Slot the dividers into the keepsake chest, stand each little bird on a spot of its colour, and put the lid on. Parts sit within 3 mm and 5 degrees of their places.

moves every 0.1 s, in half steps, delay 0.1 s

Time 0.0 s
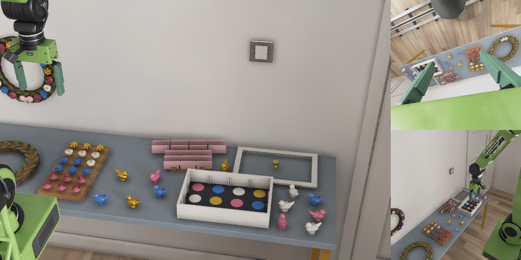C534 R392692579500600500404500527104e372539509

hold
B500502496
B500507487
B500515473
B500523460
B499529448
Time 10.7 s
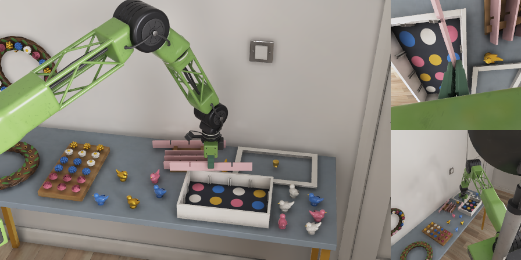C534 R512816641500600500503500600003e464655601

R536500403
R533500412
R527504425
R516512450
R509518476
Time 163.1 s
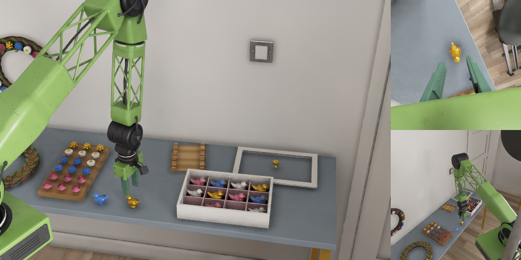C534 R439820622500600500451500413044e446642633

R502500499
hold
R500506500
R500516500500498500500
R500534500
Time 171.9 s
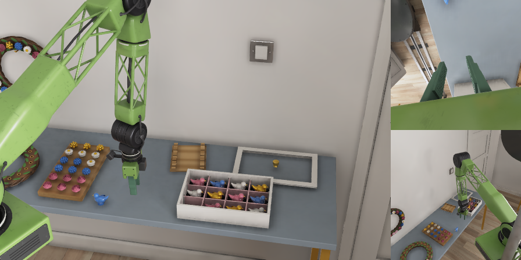C534 R438819622500600500510500600044e441640635

R397500519501496502500
R403500519500496500500
R413502518
R440508510
R470512504501498502500
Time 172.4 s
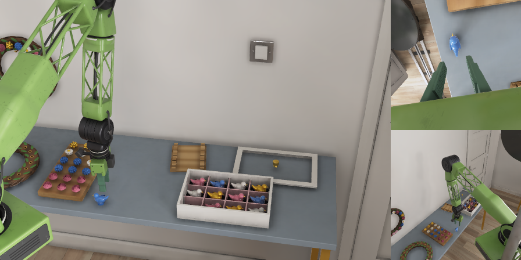C534 R412819627501600500507500600044e418642647

R490508501
hold
hold
hold
R503512501500506500500
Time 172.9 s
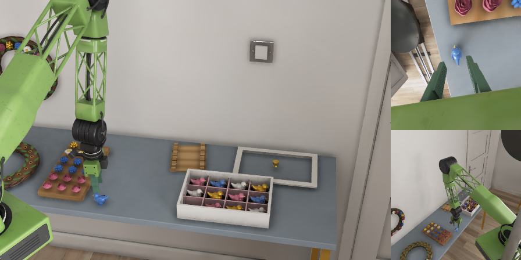C534 R409820627500600500507500600044e417644647

R501524502500512500500
R501540502500512500500
R500552500500510500500
R503556501500508500500
R501550502
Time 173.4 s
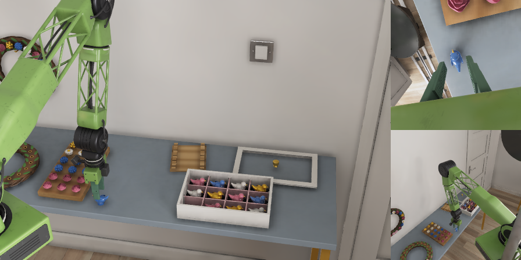C534 R410832627500600500516500599044e419656652

R500534500
R500522500500500500475
R500510500
hold
hold
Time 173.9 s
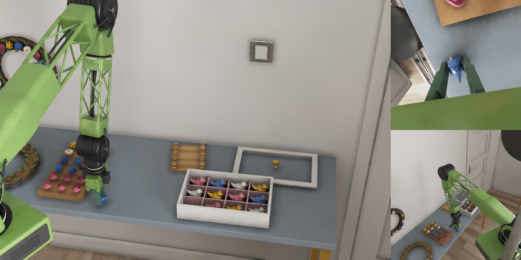C534 R410837627500600500517500599026e420661654

hold
hold
R500498500
R500484500
R499464498500498500500
R499434498
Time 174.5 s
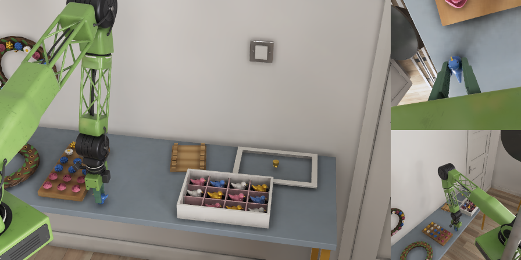C534 R410833627500600500516500599025e419657652

R504412499500496500500
R518420496500482500500
R534444494500466500500
R548472492500450500500
R557490488500438500500
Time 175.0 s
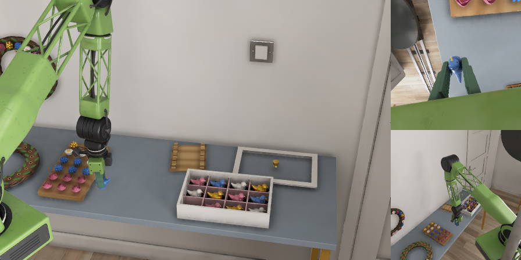C534 R416816626500600500492500600025e423639643

R562500489500434500500
R564502488499432498500
R562500489499432498500
R562500489500432500500
R564500488500432500500
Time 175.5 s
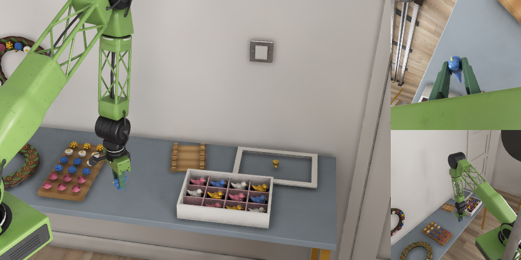C534 R433816623500600500434500575025e439638634

R564500488500432500500
R564500488500430500500
R566500488500430500500
R566500488499430498500
R564500488499430498500
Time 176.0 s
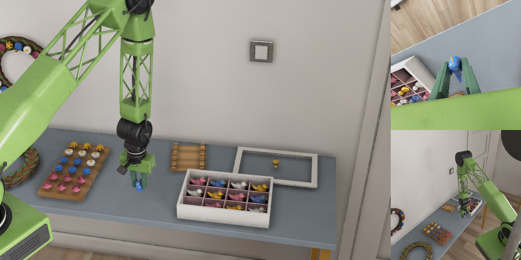C534 R451816620500600500402500520025e454637625

R564500488500428500500
R568500487500428500500
R566500488500428500500
R564500490500428500500
R566500488500428500500
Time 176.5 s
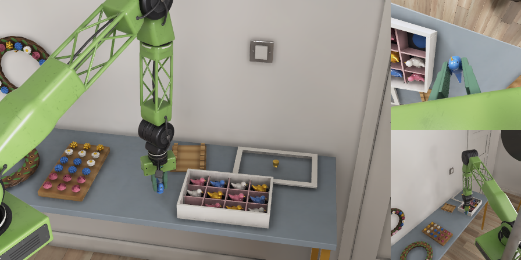C534 R469816617500600500411500454025e466637615

R568500487500426500500
R569500486502424499500
R566498488501430497500
R552498492499446498500
R539498495500460500500
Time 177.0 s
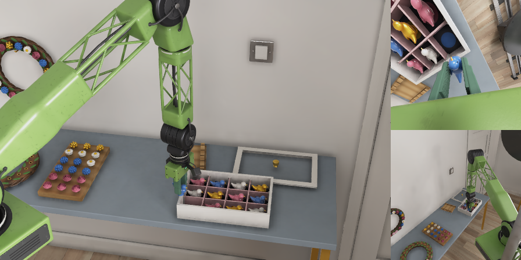C534 R486816614500600500456500410025e476638605

R533500497500466500500
R530500496500470500500
R524508496501476502500
R516512499501484502500
R508510499501492502500
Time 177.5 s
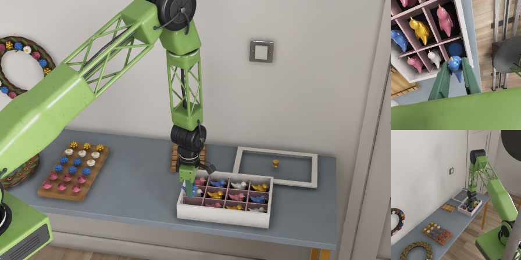C534 R493818613501600500481500402025e480640602

hold
hold
R498502501
R498512501
R500526500
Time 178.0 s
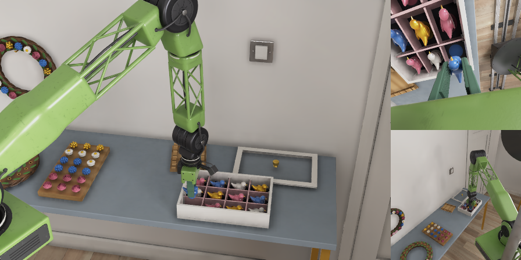C534 R493819613500600500481500402025e481641603

R500544500
R500554500
R500552500
R501544502
R500534500
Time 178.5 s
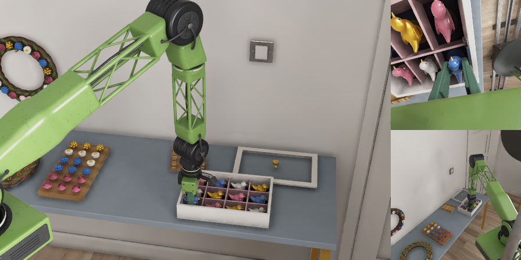C534 R493833613500600500481500402025e484654606

R500522500
R500510500
hold
hold
hold
R500500500500502500510
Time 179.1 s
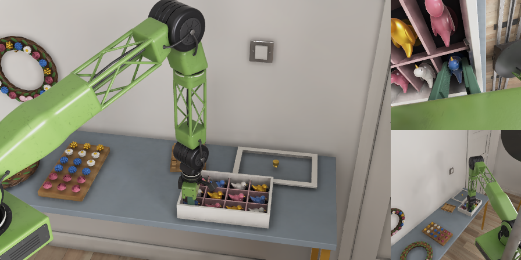C534 R493835613500600500481500402025e485656606

R500500500500502500506
R500500500500500500500
hold
R500492500
R500476500
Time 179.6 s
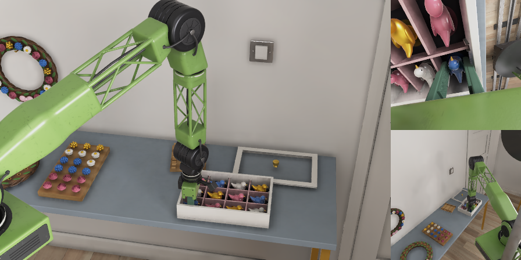C534 R493835613500600500481500402031e485656606

R500454500
R502434499
R508430506500504500515
R526450519500514500500
R548476534501526502500
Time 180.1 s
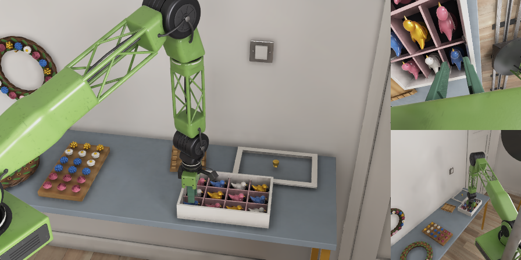C534 R494820614500600500478500402037e481642603

R570492550501538502500
R584498558500546500500
R588500563499548498500
R588500565500548500500
R590500564500548500500
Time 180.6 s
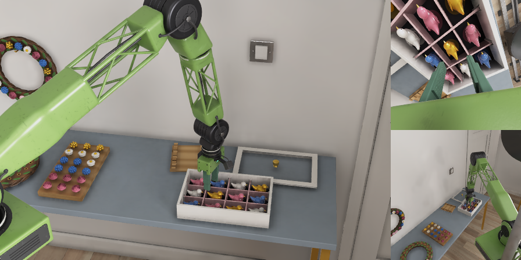C534 R514818629500600500443500418046e484648603

R589502562501548497500
R589500562501548497500
R588500563500550500500
R590502564500550500500
R588502565501548497500
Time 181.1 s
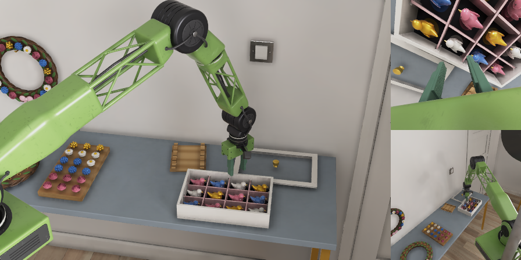C534 R538818647499600500412499452046e489662605

R588500565501548497500
R588500565501548497500
R590504564502548499500
R585502561502546499500
R577502556499542498500
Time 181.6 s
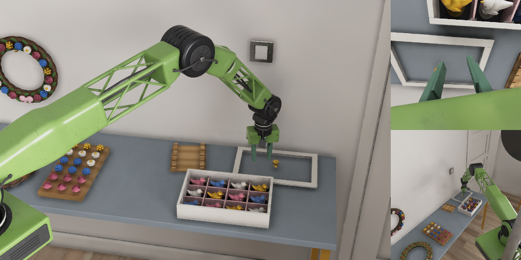C534 R562818664499600500400499496046e493685607

R563504546499536498500
R542512530502524499500
R522514516502512499500
hold
R501502504
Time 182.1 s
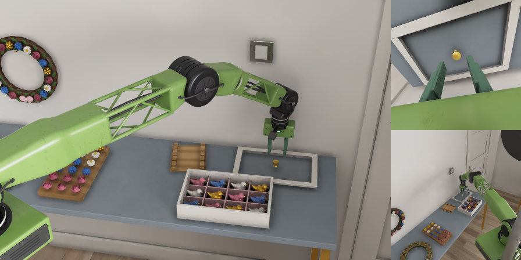C534 R574820673500600500402500520046e495704608

hold
hold
hold
R498516501
R498536501
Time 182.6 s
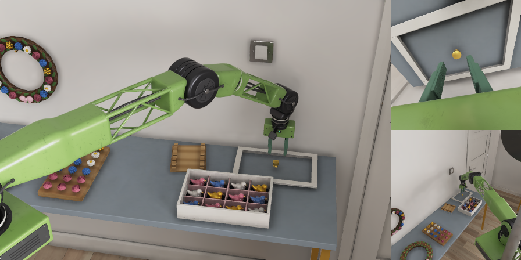C534 R574820673500600500402500520046e495704608

R498554501
R498556501
R498546501
R501530502
R500512500
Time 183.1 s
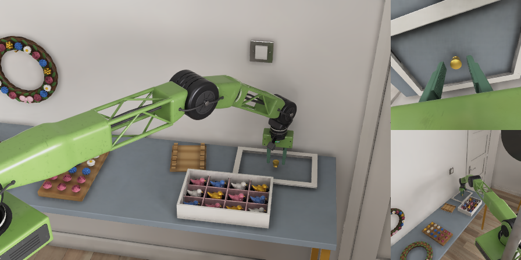C534 R574833674500600500402500520046e495716609

hold
hold
R500500500500498500460
R500500500500498500460
R500500500500500500460
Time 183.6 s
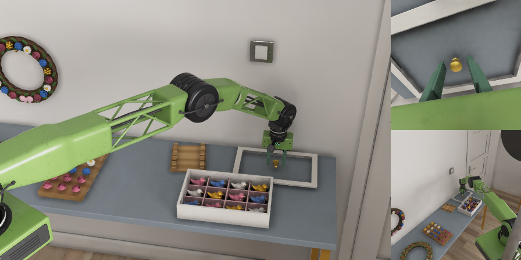C534 R574834674500600500402500519043e495716609

R500498500500502500462
R500500500
hold
R500498500
R500488500
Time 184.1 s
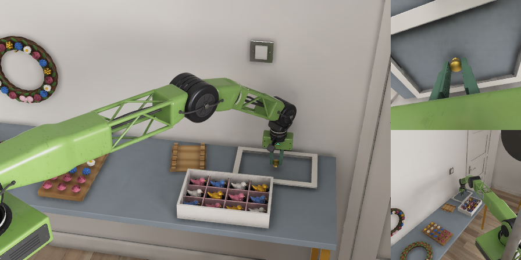C534 R574834674500600500402500520023e495716609

R500472500
R502446499
R502426499
R500414500
R495418498
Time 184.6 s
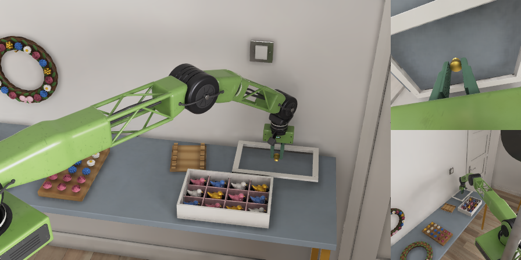C534 R574822673500600500402500520023e495702608

R482440485
R468466469
R449484450
R436494438
R428496432500498500500
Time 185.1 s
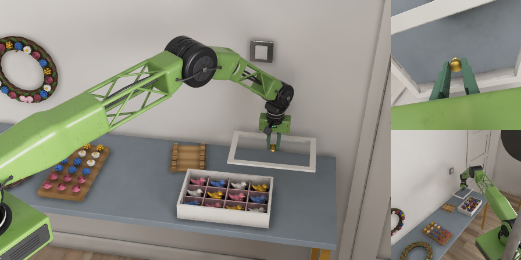C534 R565811665500600500402500520023e493676606

R427498430
R426496428
R426496428
R426498428
R426498428
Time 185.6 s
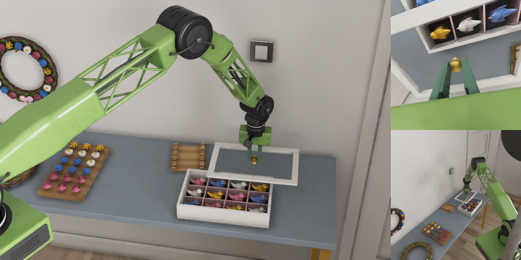C534 R546811646501600501402501519023e489655600

R426498428
R427498430
R433502436
R443504446
R462514464
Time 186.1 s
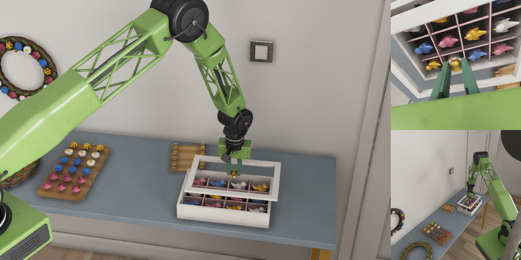C534 R527811627501600501402501519023e487643596

R482520485
R494516496
R500506500
hold
hold
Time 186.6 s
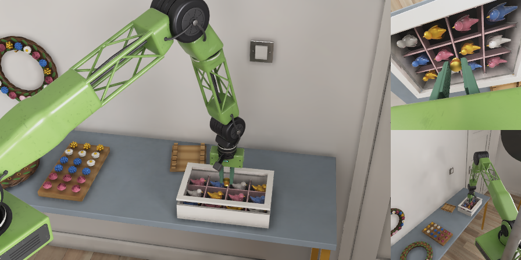C534 R523815624500600500402500519023e488645596

R500508500
R500516500
R500518500
R500516500
R500512500
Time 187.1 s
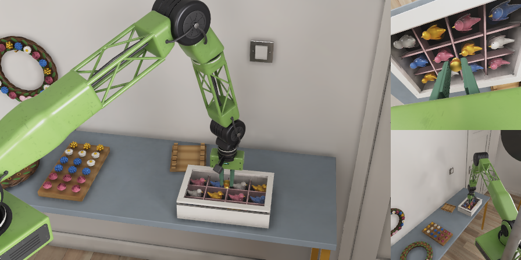C534 R523818624500600500402500519023e489648597

R500510500
R500506500
hold
hold
R500498500
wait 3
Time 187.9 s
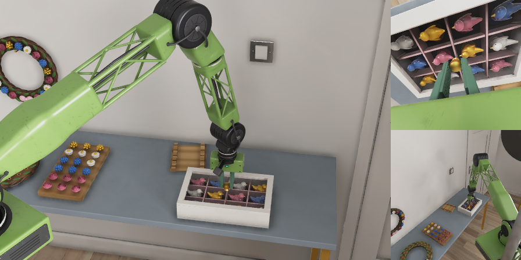C534 R523820624500600500402500519023e489650597

R500500500500500500523
hold
hold
hold
hold
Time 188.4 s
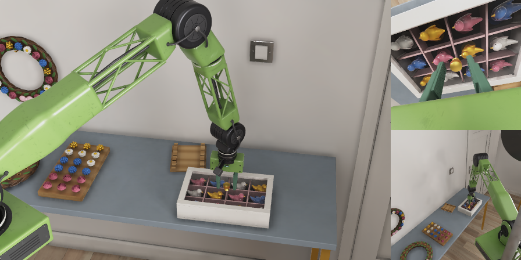C534 R523820624500600500402500519046e489650597

hold
R500496500
R500484500
R500462500
R500434500
R500414500500500500540
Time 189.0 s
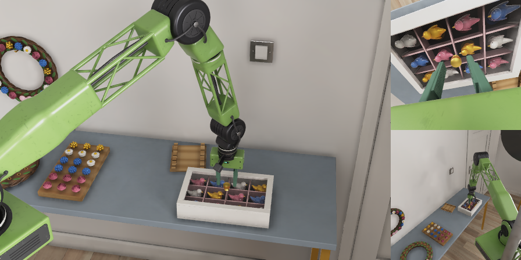C534 R523812624500600500402500519046e487643595

R500406500500500500540
R500416500500500500540
R500440500498500501540
R500466500498500501536
hold
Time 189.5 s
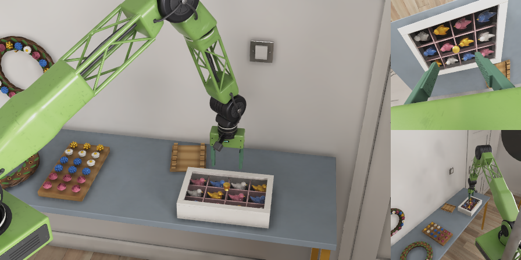C534 R523794624500600500402500519096e481628591

hold
hold
R500500500
hold
hold
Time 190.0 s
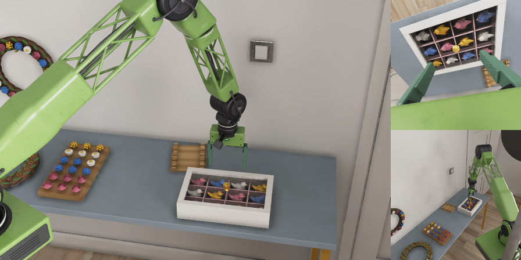C534 R523793624500600500402500519104e481627591

hold
hold
hold
hold
hold
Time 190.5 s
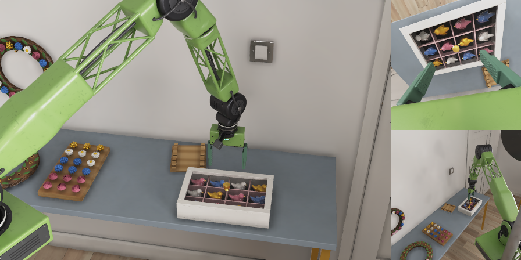C534 R523793624500600500402500519104e481627591

hold
hold
hold
hold
hold
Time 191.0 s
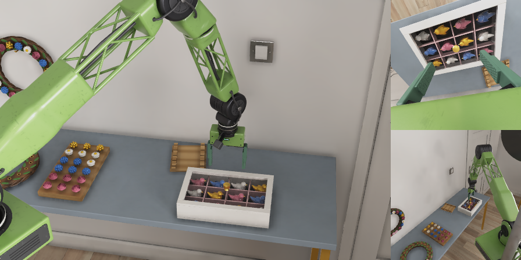C534 R523793624500600500402500519104e481627591

done
